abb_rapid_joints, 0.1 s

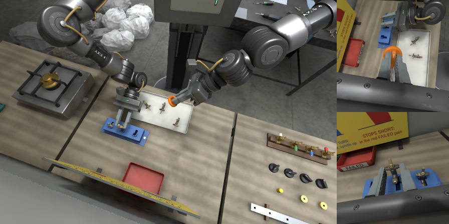R joints 88 30 -142 115 -9 -90 -31, 586 -286 913, 90 -24 -36, -26 -97 -1, 28. L joints 113 12 -122 98 -18 15 -103, 540 -64 1085, 5 -65 -76, -93 25 -27, 10. Torso joints 776. Base. Camera 822 -107 1562, -43 3 -90, -5 100 5
T_ROB_R: MoveAbsJ [88.1,30.5,-141.8,114.6,-9.0,-89.7,-31.0], vmax, fine, tool0;
T_ROB_R: g_MoveTo 27.9;
T_ROB_L: MoveAbsJ [113.5,12.4,-122.0,98.4,-18.4,15.2,-103.1], vmax, fine, tool0;
T_ROB_L: g_MoveTo 9.6;
Set_torso [776.5];
Set_base [0.0,0.0,0.0];

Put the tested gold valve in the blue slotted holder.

T_ROB_R: MoveAbsJ [87.0,30.4,-139.9,113.7,-15.9,-89.6,-25.5], vmax, fine, tool0;
T_ROB_R: g_MoveTo 0.0;
T_ROB_L: MoveAbsJ [113.5,12.3,-122.0,98.4,-18.4,15.2,-103.1], vmax, fine, tool0;
T_ROB_L: g_MoveTo 0.0;
